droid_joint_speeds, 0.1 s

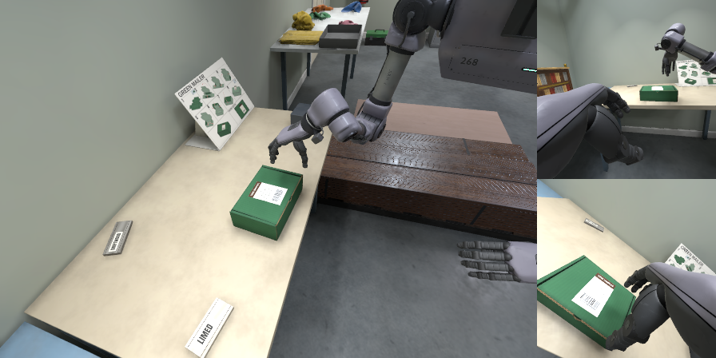R joints 2 8 123 -30 -109 59, 384 -400 187, 1 -2 -100, 31 -95 2, 87, tips 15 -4 124, 25 98 125, 5 98 125, -15 98 122, -38 96 106. L joints -9 18 121 78 -75 -24, 369 118 144, -17 -64 -75, -68 62 -38, 64, tips 15 -7 125, 24 -86 126, 5 -86 126, -14 -87 122, -36 -87 109. Torso joints 494. Base. Camera 899 -25 714, -54 -49 -68, -62 78 -7

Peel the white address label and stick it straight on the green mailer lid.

[0.00, -0.04, 0.01, -0.04, 0.00, -0.03, 0.09, 0.000, 0.000, 0.000, 0.000, 0.000, 0.000, 0.000, 0.000, 0.000, 0.000, 0.000, 0.000, 0.000, 0.000, 0.000, -0.01, 0.02, 0.00, 0.01, 0.01, 0.00, 0.34, 0.000, 0.000, 0.000, 0.000, 0.000, 0.000, 0.000, 0.000, 0.000, 0.000, 0.000, 0.000, 0.000, 0.000, 0.000, 0.000, 0.000, 0.000, 0.00]
